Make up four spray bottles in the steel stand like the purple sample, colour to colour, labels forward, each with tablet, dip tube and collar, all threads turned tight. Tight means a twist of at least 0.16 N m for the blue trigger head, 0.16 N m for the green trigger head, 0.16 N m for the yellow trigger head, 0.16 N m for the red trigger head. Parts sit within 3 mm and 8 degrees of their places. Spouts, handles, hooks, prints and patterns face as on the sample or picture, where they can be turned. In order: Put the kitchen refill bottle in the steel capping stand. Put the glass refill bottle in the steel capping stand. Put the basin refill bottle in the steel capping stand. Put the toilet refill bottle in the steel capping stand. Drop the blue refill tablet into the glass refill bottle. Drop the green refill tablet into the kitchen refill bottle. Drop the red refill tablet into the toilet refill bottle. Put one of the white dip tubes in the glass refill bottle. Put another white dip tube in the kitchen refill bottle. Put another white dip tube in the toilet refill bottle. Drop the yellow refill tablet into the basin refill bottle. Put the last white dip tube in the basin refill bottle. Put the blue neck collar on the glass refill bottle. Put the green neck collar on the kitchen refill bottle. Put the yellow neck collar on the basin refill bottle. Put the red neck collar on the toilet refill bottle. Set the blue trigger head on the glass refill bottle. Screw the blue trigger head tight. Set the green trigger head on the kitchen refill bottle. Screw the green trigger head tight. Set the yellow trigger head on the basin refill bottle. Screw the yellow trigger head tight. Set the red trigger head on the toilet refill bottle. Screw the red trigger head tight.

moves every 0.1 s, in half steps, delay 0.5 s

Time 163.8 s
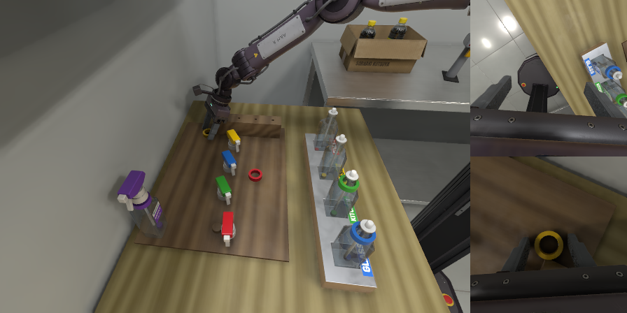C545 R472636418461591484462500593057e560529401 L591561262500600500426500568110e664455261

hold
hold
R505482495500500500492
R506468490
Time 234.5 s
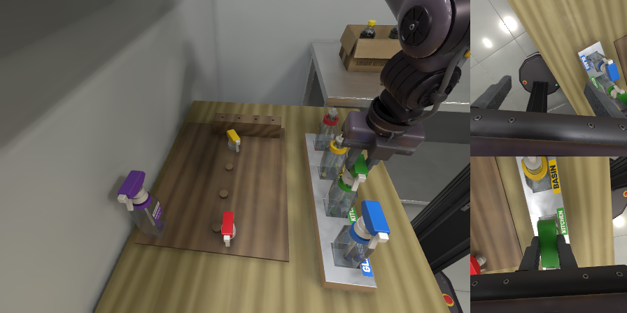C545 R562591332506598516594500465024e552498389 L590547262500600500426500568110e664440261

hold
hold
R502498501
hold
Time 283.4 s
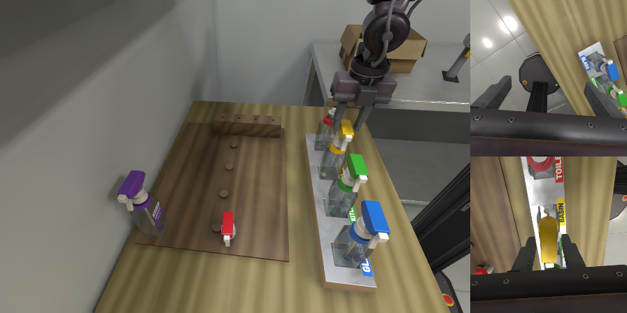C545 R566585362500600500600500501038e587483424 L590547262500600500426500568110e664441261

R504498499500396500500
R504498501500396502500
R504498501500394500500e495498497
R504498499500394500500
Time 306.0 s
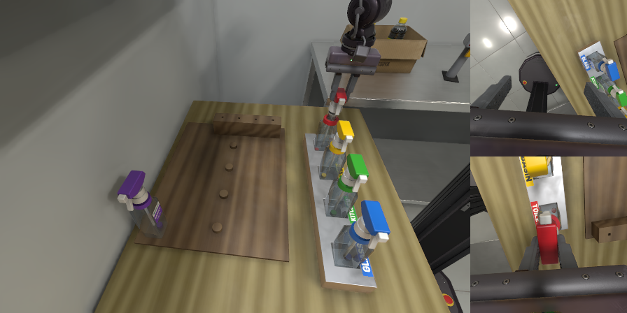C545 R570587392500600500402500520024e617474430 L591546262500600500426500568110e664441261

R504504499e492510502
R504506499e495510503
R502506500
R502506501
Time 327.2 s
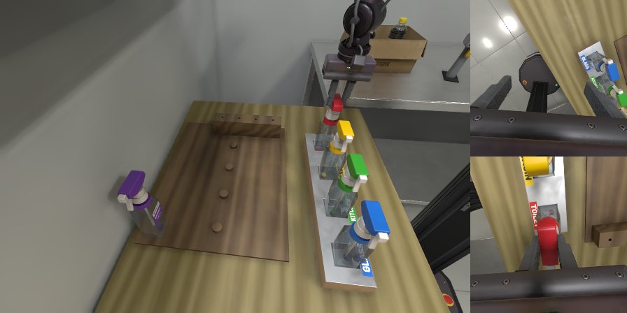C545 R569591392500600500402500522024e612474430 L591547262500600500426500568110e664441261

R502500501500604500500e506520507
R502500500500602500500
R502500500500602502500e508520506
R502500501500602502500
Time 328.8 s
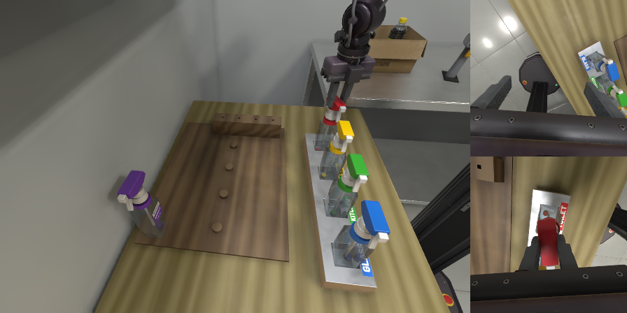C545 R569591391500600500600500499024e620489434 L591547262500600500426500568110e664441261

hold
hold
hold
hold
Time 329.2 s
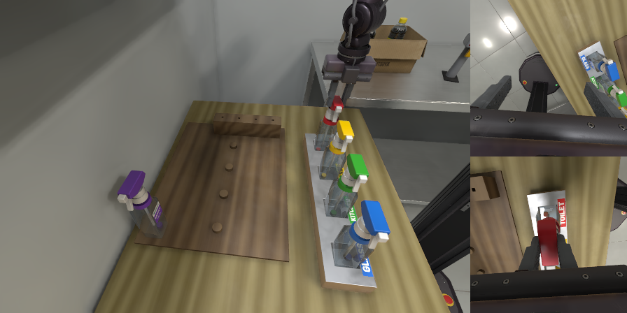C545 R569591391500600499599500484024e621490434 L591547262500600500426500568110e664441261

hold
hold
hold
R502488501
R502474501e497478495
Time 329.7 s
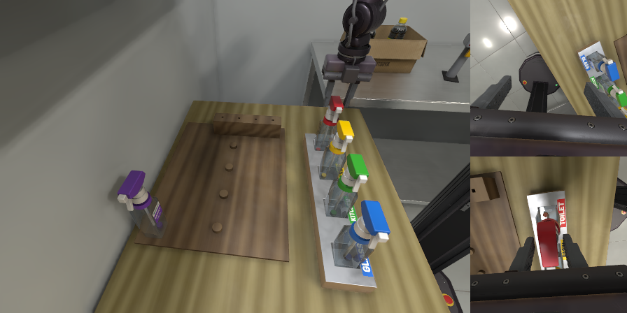C545 R570591392500600500599500484042e621490434 L591547262500600500426500568110e664441261

R498462500e494466493
R492452500e496472493
R478442502e489462490
R466436504e483456488
R460438506e478456487
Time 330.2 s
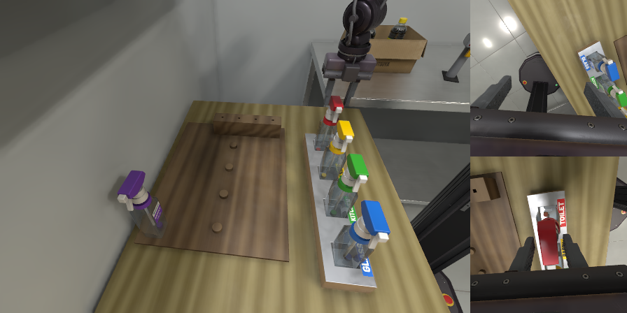C545 R569589392500600500599500484042e621488434 L590547262500600500426500568110e664441261

R462442505e478464487
R474456504
R486472501
R496486501
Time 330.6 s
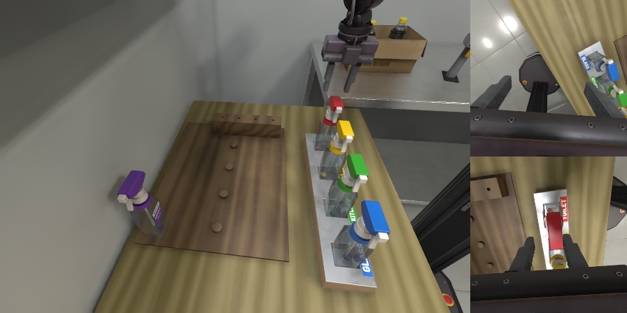C545 R564576392500600500599500484042e620479432 L591547262500600500426500568110e664441261

hold
R502498501
hold
hold
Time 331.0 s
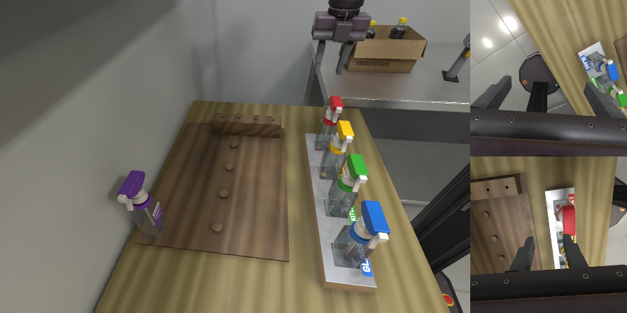C545 R557567393500600499599500484042e617474430 L590547262501600500426500568110e664441261

hold
hold
hold
hold
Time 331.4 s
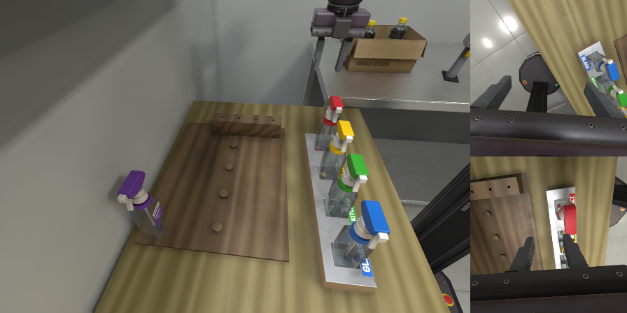C545 R557566393500600499599500484042e617474430 L591547262500600500426500568110e664441261

hold
hold
hold
hold
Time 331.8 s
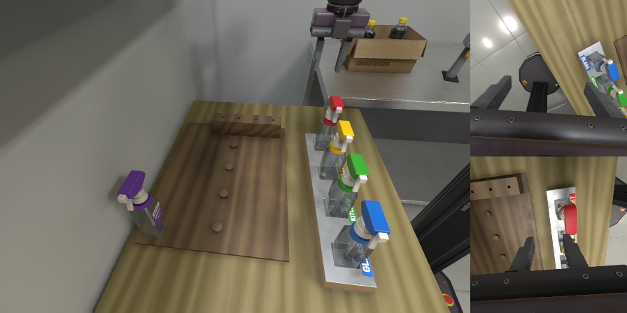C545 R557566393500600500599500484042e617474430 L591547262500600500426500568110e664441261

hold
hold
hold
hold
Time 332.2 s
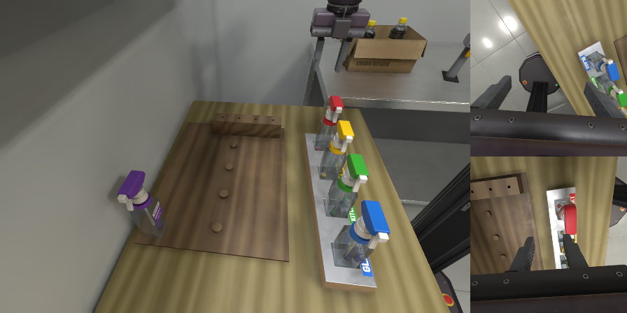C545 R557566393500600500599500484042e617474430 L591547262500600500426500568110e664441261

done
